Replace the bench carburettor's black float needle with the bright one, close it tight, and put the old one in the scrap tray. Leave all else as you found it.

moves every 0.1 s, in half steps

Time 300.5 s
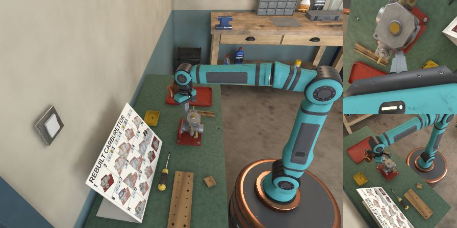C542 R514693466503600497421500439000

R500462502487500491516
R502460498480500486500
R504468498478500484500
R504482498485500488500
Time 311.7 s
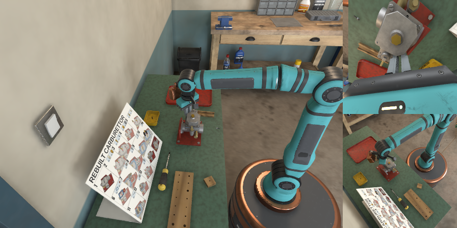C542 R516695464501599512419508442008

R502498500509500505500
R502498498511498509500
R502498500511498509500
R500498500511498509500
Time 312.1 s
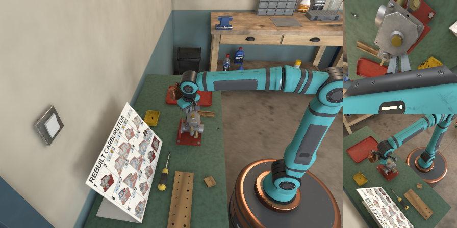C542 R516695464496598518419508442009

R500498500511500507500
R500498500511500507500
R500498500509500507500
R500498500509500507500
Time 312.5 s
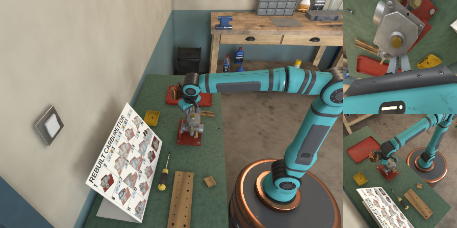C542 R516694464492597524419508442009

R500498500509500507500
R500498500509498507500
R500498500509498507500
R500498500509500507500
